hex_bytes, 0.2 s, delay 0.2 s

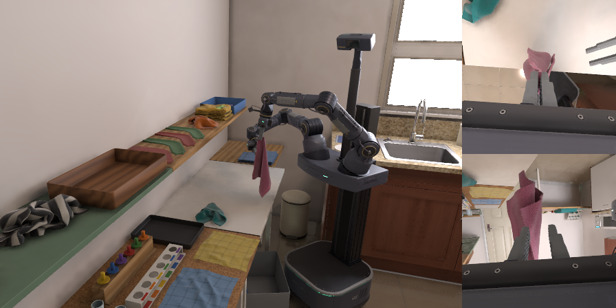R 190 695 1972, 20 39 -90, 98 0 21, 27. L 173 535 1822, -16 99 4, 28 0 96, 3. Base. Camera 1670, 0 33 94, 100 -1 0

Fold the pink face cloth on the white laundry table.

800800800800800800C06800800800800800800FFF800800800
